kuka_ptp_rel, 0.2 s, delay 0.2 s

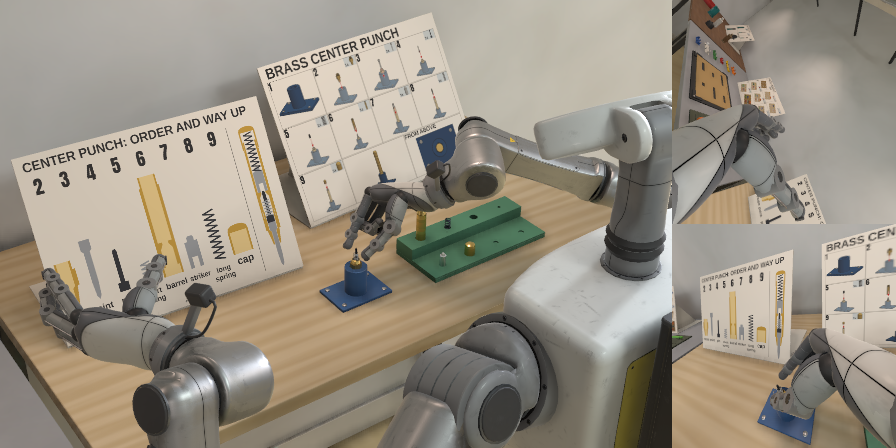R joints 47 47 -35 111 -122 57 -106, 594 -20 90, -3 72 -70, 100 4 0, 15, tips 15 26 134, 16 68 138, 7 47 79, -11 43 70. L joints -16 54 73 137 -115 66 -64, 399 493 362, 91 -40 7, -41 -90 13, 104, tips 9 10 133, 25 -112 135, 6 -113 135, -11 -113 131. Torso joints 641. Base. Camera -581 886 1072, 68 -50 -54, -60 -80 -1

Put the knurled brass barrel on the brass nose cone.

R: PTP_REL {A1 0.34, A2 0.47, A3 0.33, A4 0.02, A5 0.80, A6 0.25, A7 -0.16}
R: GRIP(15.5)
R: SET_thumb({thumb_x -0.1, thumb_y 1.5, thumb_z 0.0})
R: SET_index({index_x 0.3, index_y -1.5, index_z -0.6})
